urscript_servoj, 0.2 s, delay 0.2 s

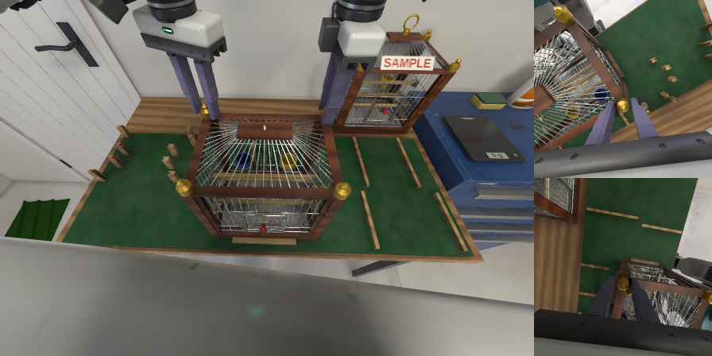R joints 123 16 -117 81 -56 81 138, 497 -76 1078, 0 0 -100, -99 -12 0, 34. L joints 102 39 -86 95 -79 101 -140, 472 182 1079, 0 0 -100, 31 95 0, 35. Torso joints 394. Base. Head 7 57. Camera 139 8 1349, 54 7 -84, 12 -99 0
servoj([2.1393, 0.2799, -2.0375, 1.4095, -0.9776, 1.4081, 2.4036]) # right
rq_move(186) # right
servoj([1.7887, 0.6764, -1.4927, 1.6564, -1.3793, 1.7680, -2.4479]) # left
rq_move(186) # left
set_torso([0.394])
set_base([0.000, 0.000, 0.0000])
set_head([0.1218, 0.9984])

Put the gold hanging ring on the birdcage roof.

servoj([2.1981, 0.3095, -2.0099, 1.4002, -0.9445, 1.4835, 2.3817]) # right
servoj([1.9332, 0.6389, -1.5340, 1.5698, -1.2638, 1.8230, -2.4041]) # left
rq_move(202) # left
set_torso([0.393])
set_base([0.000, 0.000, 0.0002])
set_head([0.1201, 0.9977])
